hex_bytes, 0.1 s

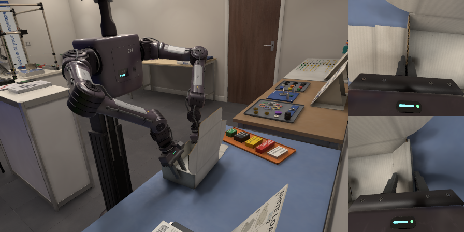R -15 622 858, 36 93 -8, -56 14 -82, 41. L 110 645 1052, 20 97 -14, -56 0 -83, 3. Base. Camera 675, -3 38 93, 100 7 0

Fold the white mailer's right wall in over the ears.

7EB80683779A8077D8A3F800800800800800800FEF800800800
